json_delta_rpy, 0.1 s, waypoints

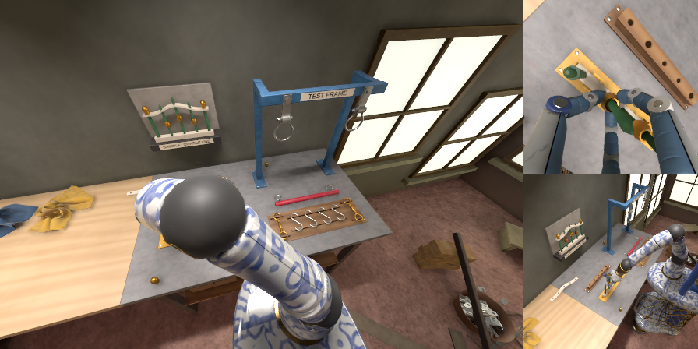R 418 370 108, 38 10 -92, 25 -97 0, 20, tips 0 -18 146, 15 9 146, -15 10 146. Base. Camera 18 132 728, 67 -17 -72, -24 -97 0

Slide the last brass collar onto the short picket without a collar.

{"arm": {"position": {"x": -0.9, "y": 0.4, "z": -11.3}, "rotation": {"roll": 0.1, "pitch": 0.0, "yaw": 0.0}, "grip": 0.04, "thumb": {"thumb_x": 0.0, "thumb_y": 8.8, "thumb_z": -3.9}, "index": {"index_x": -9.4, "index_y": -7.5, "index_z": -5.0}, "middle": {"middle_x": 9.1, "middle_y": -6.5, "middle_z": -4.9}}, "base": {"forward": 0.2, "left": 0.1, "turn_left": 0.0}}
